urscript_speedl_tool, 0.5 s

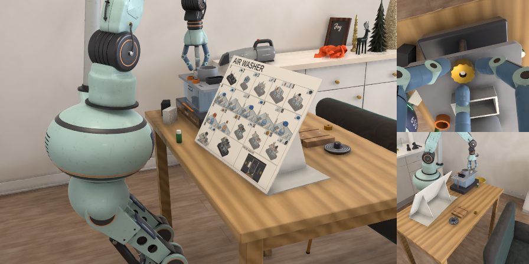R -20 327 1678, 0 100 1, 91 0 -41, 34, tips 0 -25 146, 21 12 147, -22 12 147. Base. Camera 496, -1 34 94, 100 4 0

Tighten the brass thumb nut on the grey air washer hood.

speedl(in_tool([0.000, 0.000, 0.000, 0.01, -0.01, -2.21]), a=5)
rq_move(195)
set_thumb([0.000, 0.000, 0.000])
set_index([0.000, 0.000, 0.000])
set_middle([0.000, 0.000, 0.000])
set_base([0.000, 0.000, 0.000])
